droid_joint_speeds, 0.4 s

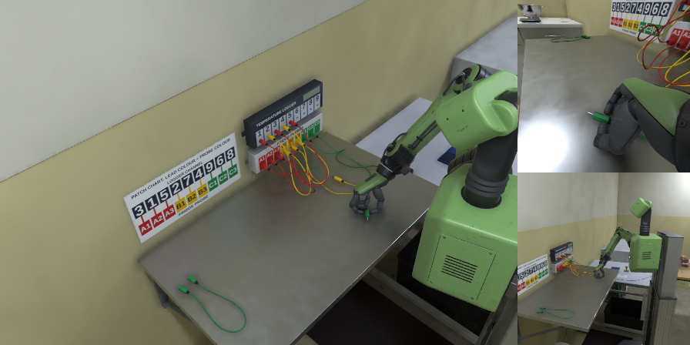R joints -52 104 114 16 98, 342 -268 -4, -22 42 -88, 88 48 0, 9, tips 17 30 106, 18 64 108, 6 43 74, -10 40 66. Torso joints 718. Base. Camera 46 694 1030, 45 -62 -65, -85 -53 -8

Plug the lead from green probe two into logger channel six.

[0.00, 0.00, -0.01, 0.01, 0.00, 0.95, 0.000, 0.010, 0.002, 0.000, -0.010, 0.001, 0.000, 0.000, 0.000, 0.000, 0.000, 0.000, -0.003, 0.000, 0.000, 0.000]
